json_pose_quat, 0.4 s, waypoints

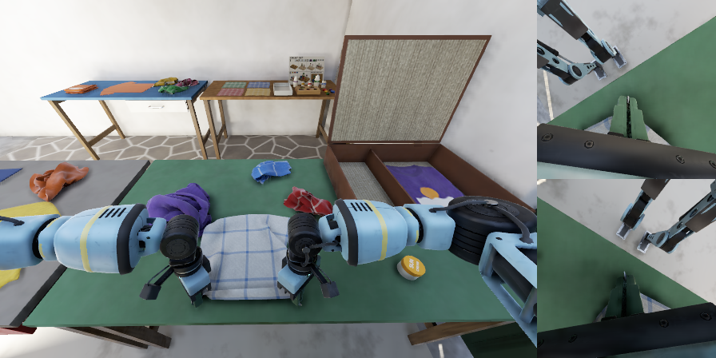R 316 -75 833, -31 0 -95, -68 70 22, 2. L 313 186 831, -31 -1 -95, 67 70 -23, 2. Base. Head 0 41. Camera 170 0 1375, 75 0 -66, 0 -100 0
{"right": {"position": [0.316, -0.075, 0.833], "rotation": [0.143, 0.381, -0.911, -0.062], "gripper": 0.002}, "left": {"position": [0.313, 0.186, 0.831], "rotation": [0.145, -0.380, -0.911, 0.064], "gripper": 0.002}, "base": [0.000, 0.000, 0.000], "head": [-0.001, 0.722]}

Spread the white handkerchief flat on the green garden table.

{"right": {"position": [0.310, -0.075, 0.826], "rotation": [0.164, 0.380, -0.908, -0.071], "gripper": 0.005}, "left": {"position": [0.307, 0.186, 0.824], "rotation": [0.162, -0.373, -0.911, 0.070]}, "base": [-0.001, 0.000, 0.000], "head": [-0.001, 0.724]}
